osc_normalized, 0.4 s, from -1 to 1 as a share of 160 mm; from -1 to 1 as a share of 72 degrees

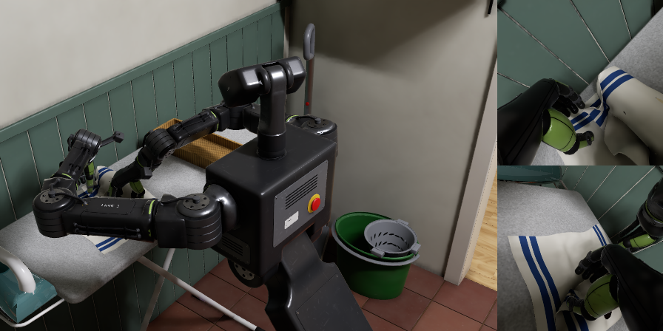R 432 120 934, -1 1 -100, 80 60 0, 39, tips 15 20 124, 21 74 125, 4 73 125, -13 73 122, -27 78 109. L 602 141 937, 0 0 -100, -99 17 0, 39, tips 15 -20 124, 21 -74 125, 4 -74 125, -13 -74 122, -28 -75 109. Base. Camera -701 904 1947, 55 -63 -55, -75 -66 0

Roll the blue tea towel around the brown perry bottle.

[-0.042, 0.357, -0.035, -0.001, 0.000, -0.004, 0.17, 0.000, 0.000, 0.000, 0.000, 0.000, 0.000, 0.000, 0.000, 0.000, 0.000, 0.000, 0.000, 0.001, -0.006, -0.001, 0.083, 0.409, 0.024, 0.000, -0.002, -0.126, 0.17, 0.000, 0.000, 0.000, 0.000, 0.000, 0.000, 0.000, 0.000, 0.000, 0.000, 0.000, 0.000, 0.000, 0.000, 0.000, 0.000, 0.000, 0.000]
